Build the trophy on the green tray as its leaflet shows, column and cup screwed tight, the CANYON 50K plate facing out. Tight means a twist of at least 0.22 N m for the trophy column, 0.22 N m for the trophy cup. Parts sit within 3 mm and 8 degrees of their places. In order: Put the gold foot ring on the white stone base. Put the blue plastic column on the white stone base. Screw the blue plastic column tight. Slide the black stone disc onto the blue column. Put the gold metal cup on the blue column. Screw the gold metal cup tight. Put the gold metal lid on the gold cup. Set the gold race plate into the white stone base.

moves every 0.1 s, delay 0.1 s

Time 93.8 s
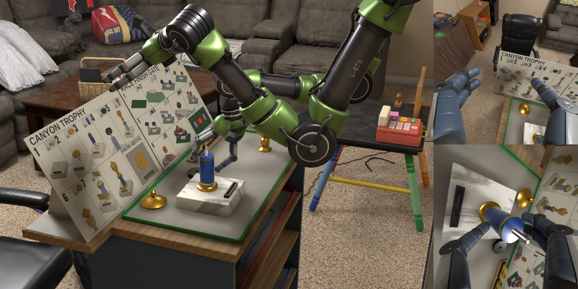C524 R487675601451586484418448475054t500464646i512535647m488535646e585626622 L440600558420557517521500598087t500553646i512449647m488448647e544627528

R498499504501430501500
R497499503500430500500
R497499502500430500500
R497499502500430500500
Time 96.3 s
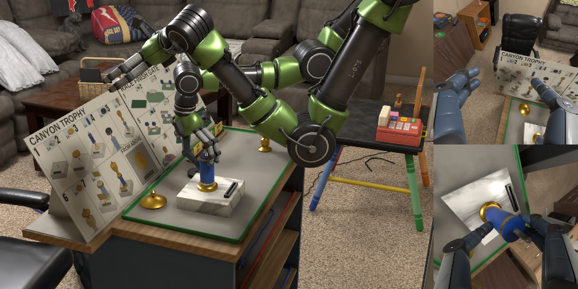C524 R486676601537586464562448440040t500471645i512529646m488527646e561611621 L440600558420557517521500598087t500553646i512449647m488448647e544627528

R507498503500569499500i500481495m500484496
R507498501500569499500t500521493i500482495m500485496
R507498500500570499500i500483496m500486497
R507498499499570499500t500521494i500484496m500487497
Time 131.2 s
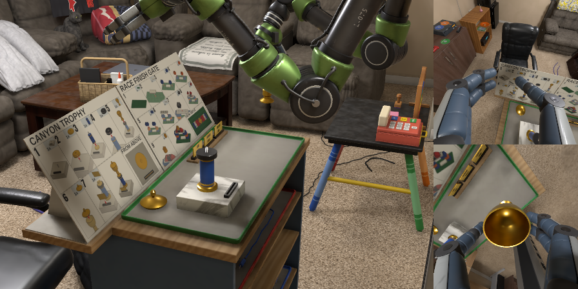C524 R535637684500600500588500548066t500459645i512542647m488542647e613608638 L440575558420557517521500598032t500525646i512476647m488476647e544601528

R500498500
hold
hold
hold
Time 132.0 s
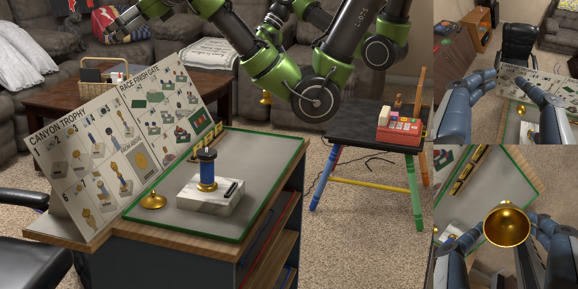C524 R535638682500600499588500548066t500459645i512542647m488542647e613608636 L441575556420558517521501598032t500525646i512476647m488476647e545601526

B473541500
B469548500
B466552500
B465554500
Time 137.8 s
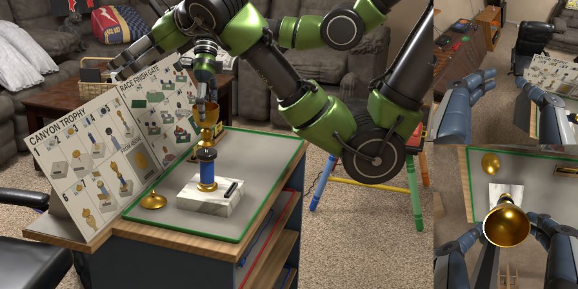C524 R487638601500600501520499598066t500459645i512542647m488542647e572580587 L453575492420557517521500598032t500525646i512476647m488476647e557602462

R501506499
R501506500
R501505500
R502504500
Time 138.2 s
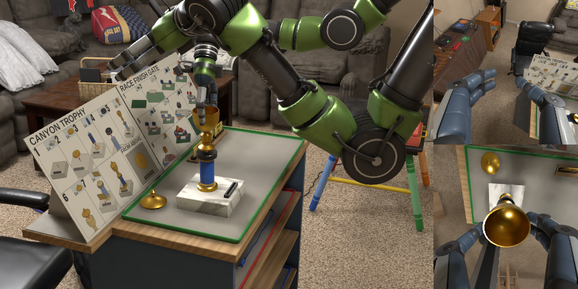C524 R487641601500600501520499598066t500459645i512542647m488542647e572580587 L453575492420557517521500598032t500525646i512476647m488476647e557602462

hold
hold
hold
hold
R501499500500511500500
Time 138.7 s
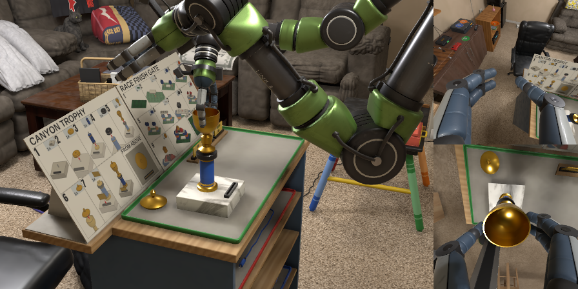C524 R487641601500600501520499598066t500459645i512542647m488542647e572580587 L453575492420557517521500598032t500525646i512476647m488476647e557602462

R501499500500524500500
R502499500500539500500
R502499500500549500500
R501498500500555500500
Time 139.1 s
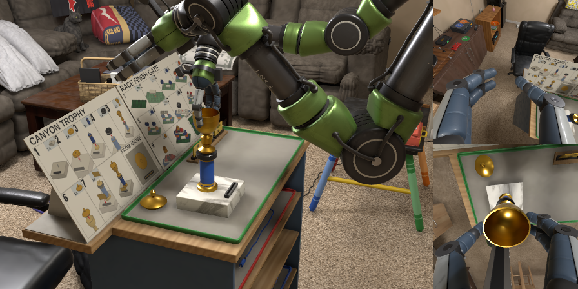C524 R487641601501600501542499591066t500459645i512541647m488542647e576584586 L453575492420557517521500598032t500525646i512476647m488476647e557602462

R501498500500557500500
R501498500501557501500
R502499500501556501500
R502498500501550501500
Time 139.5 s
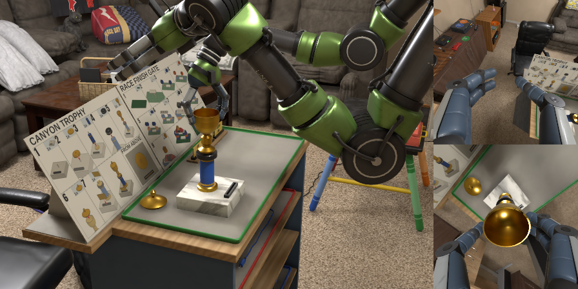C524 R487642601501600500589499545066t500458645i512541646m488542647e584591581 L453575492420557517521500598032t500525646i512476647m488476647e557602462

R501498500500541501500
R501498500500525500500
R501498500501512500500
hold
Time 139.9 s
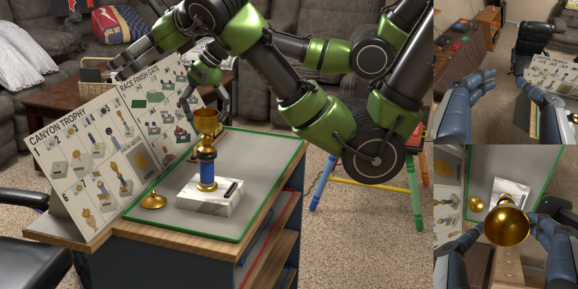C524 R487641601500600500600500494066t500458645i512541646m488541647e587594577 L453574492420557517521500598032t500525646i512476647m488476647e557602462

hold
hold
R502499499t500507500i500495500m500494500
Rt500502500i500498500m500498500
Rt500499500i500501500m500501500
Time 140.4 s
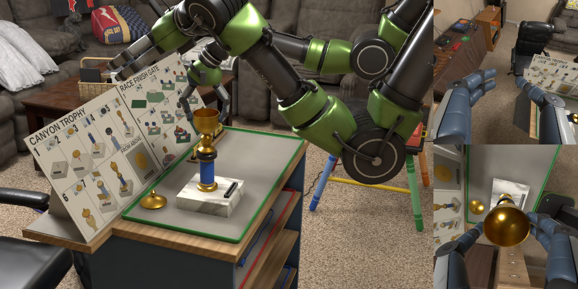C524 R487641601500600501600500493067t500458646i512542647m488542647e588595576 L453575492420557517521500598032t500525646i512476647m488476647e557601462

R502499500500497499500t500498500i500502500m500502500
R502500499500486497500t500497500i500504500m500504500
R502500499500472494500t500497500i500504500m500504500
R502502499502455490500t500497500i500503500m500503500
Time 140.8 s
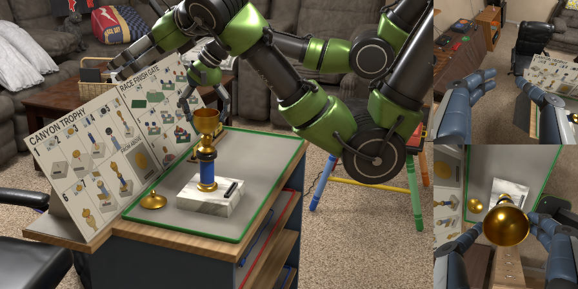C524 R487642601503600501600497502072t500455646i512544647m488544647e587594577 L453574492420557517521500598032t500525646i512476647m488476647e557601462

R501502500504442488500
R500502500507434487500
R500502500509431488500
R501502499511430491500
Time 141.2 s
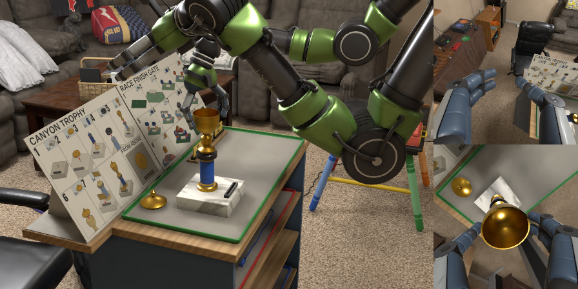C524 R487643601513598513575481563076t500453646i512546647m488546647e578587580 L453575492420557517521500598032t500525646i512476647m488476647e557601462

R502502499513430493500
R503502498515430496500
R503502499515431499500
R503501499510431501500
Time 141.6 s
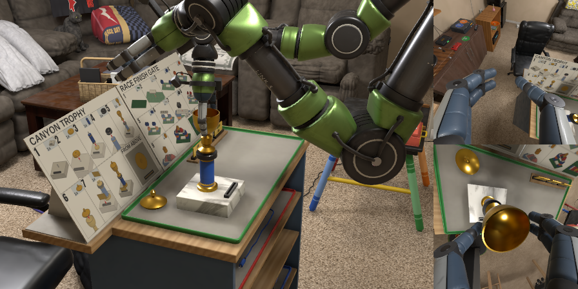C524 R487644601496592538494462592076t500453646i512546647m488546647e573584577 L453575492420557517521500598032t500525646i512476647m488476647e557602462

R502501500505431501500
R502500501501430501500
R502500502500430500500
R502499502500430500500
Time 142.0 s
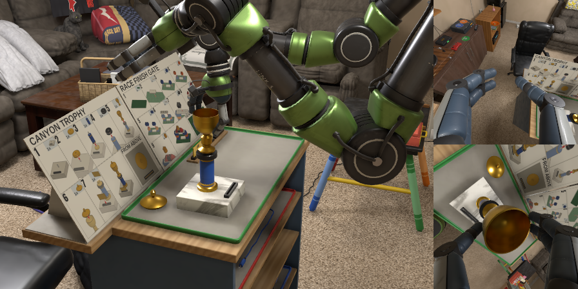C524 R487644601469590529435457563076t500453646i512546647m488546647e577587576 L453575492420557517521500598032t500525646i512476647m488476647e557602462

R501499501500430500500
R501499500500430500500
R501499500500431500500
R501499500500431500500
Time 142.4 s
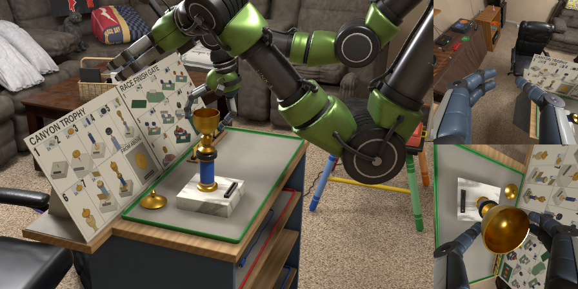C524 R486644601458590493411457485076t500453646i512546647m488546647e578587579 L453574492420557517521500598032t500525646i512476647m488476647e557601462

R501499501500430500500
R502499501501430500500
R501499501501430501500
R501499500501430501500
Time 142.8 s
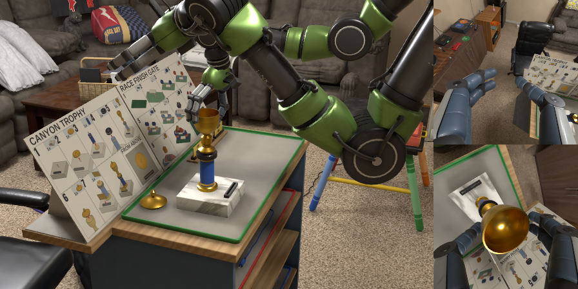C524 R486644600477591464451457424076t500452646i512546647m488546647e574583582 L453575492420557517521500598032t500525646i512476647m488476647e557602462

R501499500500430501500
R501499500500430500500
R501499499501432500500
R500499500501440501500
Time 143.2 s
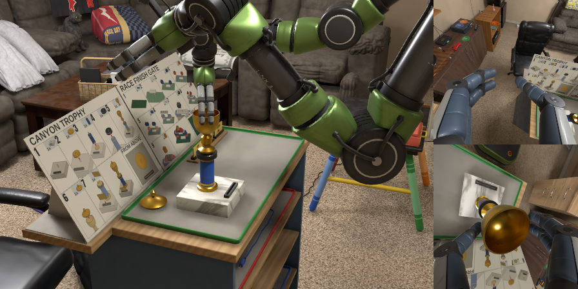C524 R487644600512590459524457413076t500452646i512546647m488546647e568576583 L453575492420557517521500598032t500525646i512476647m488476647e557602462

R501499500501451501500
R501498501500469501500
R502499500
hold
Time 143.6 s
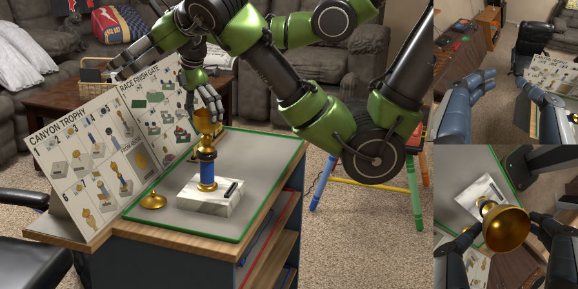C524 R487644601528591468559457432076t500452646i512546647m488546647e565573583 L453575492420557517521500598032t500525646i512476647m488476647e557602462

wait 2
Rt500504500i500496500m500496500
Rt500505500i500495500m500495500
R502499500500501500500t500505500
R502499500500503500500t500501500i500499500m500500499
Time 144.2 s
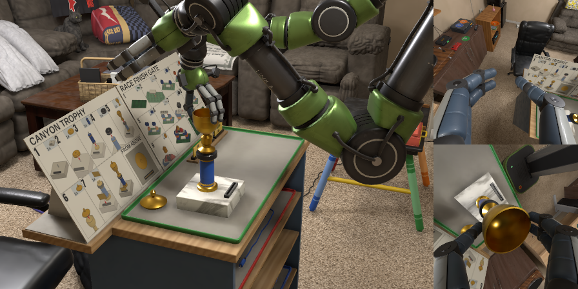C524 R487644601528591468560458432071t500455646i512543647m488543647e565574583 L453575492420557517521500598032t500525646i512476647m488476647e557602462

R503498500500514500500t500508500i500495500m500495500
R503498500500528500500t500519497i500486498m500487498
R504499500500545500500t500529494i500479497m500479497
R504499500500558500500t500526494i500482497m500483497
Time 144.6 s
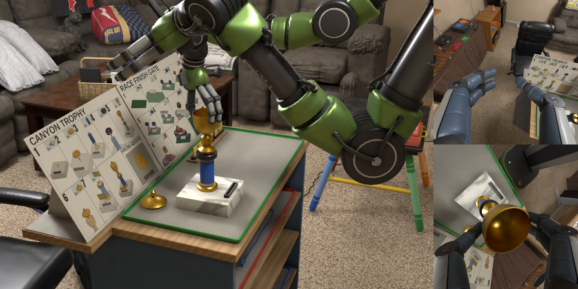C524 R487644601521591463545458421065t500457645i512540646m488540646e567576583 L453575492420557517521500598032t500525646i512476647m488476647e557602462

R504498500500566500500t500524496m500484498
R504498499500569499500t500519497i500486498m500488498
R504498499500570499500t500515498i500489499m500490499
R504498498499570499500t500513499i500491500m500492500
